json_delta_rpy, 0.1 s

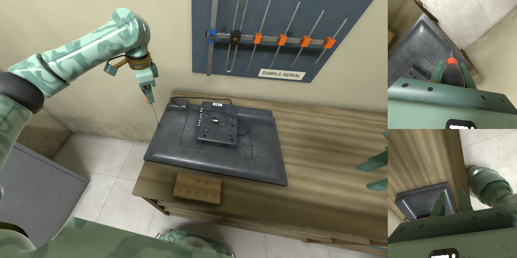R 355 -329 968, -1 1 -100, -100 0 1, 30. L 554 257 920, 0 3 -100, 80 60 2, 35. Base. Head 11 53. Camera 184 15 1262, 59 12 -80, 20 -98 0

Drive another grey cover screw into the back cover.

{"left": {"position": {"x": 0.0, "y": -0.1, "z": 0.5}, "rotation": {"roll": -0.1, "pitch": 0.1, "yaw": 11.1}, "grip": 0.00}}
